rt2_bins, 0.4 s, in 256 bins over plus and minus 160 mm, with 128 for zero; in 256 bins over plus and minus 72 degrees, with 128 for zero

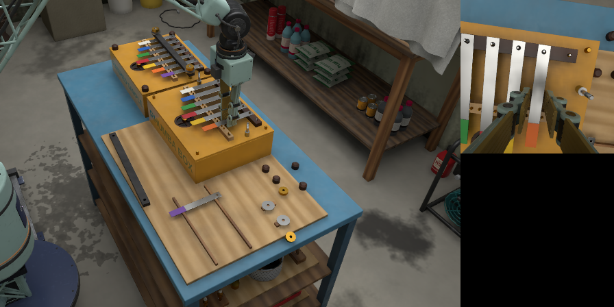R 826 -224 152, 0 0 -100, 0 -100 0, 27. Base. Camera 206 -1215 1072, 39 62 -68, 86 -51 3

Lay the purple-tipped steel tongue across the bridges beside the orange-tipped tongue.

0 116 119 150 128 128 128 216 128 128 128
